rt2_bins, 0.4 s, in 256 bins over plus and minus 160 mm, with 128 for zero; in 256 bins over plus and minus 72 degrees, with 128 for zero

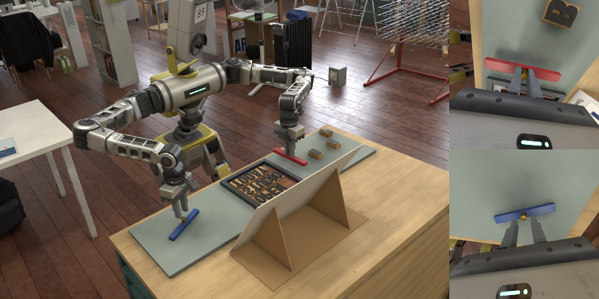R 446 -322 77, 0 0 -100, 40 -92 0, 27. L 431 176 69, 0 0 -100, 100 4 0, 13. Base. Camera 1405 -774 904, -71 48 -51, 60 79 -10

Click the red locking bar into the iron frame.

0 128 128 128 128 128 128 193 153 70 134 128 128 125 239 128 128 128
